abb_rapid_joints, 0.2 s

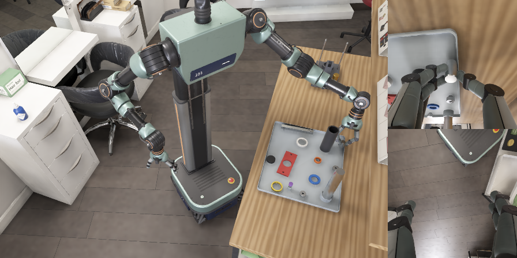R joints -49 31 119 22 -68 -34, 159 -338 816, 0 0 -100, 64 77 0, 126, tips 0 -75 146, 12 74 147, -12 74 147. L joints 32 33 40 -132 77 2, 552 490 881, 18 -28 -94, 85 53 1, 13, tips 0 15 145, 12 -16 146, -12 -15 146. Torso joints 850. Base. Camera 1017 -549 2129, -58 28 -77, 50 87 -6
T_ROB_R: MoveAbsJ [-48.6,31.5,119.3,21.8,-67.8,-34.1], vmax, fine, tool0;
T_ROB_R: g_MoveTo 126.1;
T_ROB_R: Set_thumb [0.0,-74.9,145.6];
T_ROB_R: Set_index [11.5,73.7,146.7];
T_ROB_R: Set_middle [-11.5,73.7,146.7];
T_ROB_L: MoveAbsJ [32.2,33.3,40.4,-131.6,76.9,2.1], vmax, fine, tool0;
T_ROB_L: g_MoveTo 13.2;
T_ROB_L: Set_thumb [0.0,14.9,144.5];
T_ROB_L: Set_index [11.5,-15.6,146.4];
T_ROB_L: Set_middle [-11.5,-15.2,145.9];
Set_torso [849.7];
Set_base [0.0,0.0,0.0];

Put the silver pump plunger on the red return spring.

T_ROB_R: MoveAbsJ [-48.7,31.5,119.3,21.8,-67.7,-34.0], vmax, fine, tool0;
T_ROB_R: Set_index [11.5,73.6,146.8];
T_ROB_R: Set_middle [-11.5,73.6,146.8];
T_ROB_L: MoveAbsJ [31.8,33.5,41.3,-131.4,77.1,2.5], vmax, fine, tool0;
T_ROB_L: g_MoveTo 0.0;
T_ROB_L: Set_thumb [0.0,0.9,138.5];
T_ROB_L: Set_index [11.5,-2.6,141.4];
T_ROB_L: Set_middle [-11.5,-4.2,141.9];
Set_base [0.1,0.0,0.0];
